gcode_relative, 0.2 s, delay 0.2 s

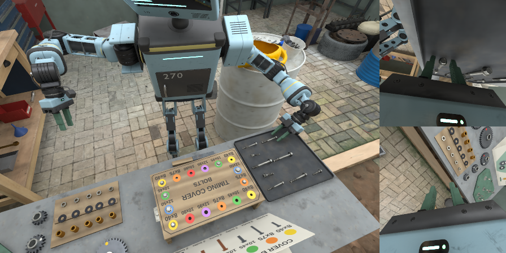R 344 -498 267, 43 0 -90, 89 -16 42, 33. L 329 468 22, 16 -61 -78, 96 27 -1, 36. Base. Camera 886 -35 838, -64 5 -77, 10 99 -2

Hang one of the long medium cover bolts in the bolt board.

T2 G91 G1 X0.0 Y0.0 Z0.4 A0.0 B0.0 C0.0 S0.0
